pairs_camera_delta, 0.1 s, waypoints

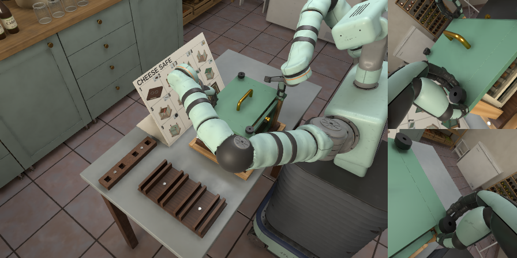R 323 -135 1050, 0 65 76, 27 -73 63, 34, tips 12 16 104, 20 63 106, 5 62 105. L 47 -75 998, 1 66 75, -71 53 -46, 33, tips 13 -17 104, 20 -62 105, 6 -63 105. Base. Camera 917, 0 -65 -76

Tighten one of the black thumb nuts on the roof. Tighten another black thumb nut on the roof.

R: position x=+0 y=-1 z=+0 rotation rx=+0.4 ry=-18.2 rz=-21.3 grip=+1 thumb thumb_x=+0 thumb_y=+0 thumb_z=+0 index index_x=+0 index_y=+1 index_z=+0 middle middle_x=+0 middle_y=+0 middle_z=+0 | L: position x=+1 y=+0 z=+0 rotation rx=+0.4 ry=-18.6 rz=-20.9 grip=-1 thumb thumb_x=+0 thumb_y=+0 thumb_z=+0 index index_x=+0 index_y=+1 index_z=+0 middle middle_x=+0 middle_y=+0 middle_z=+0 | base forward=+0 left=+0 turn_left=+0.0
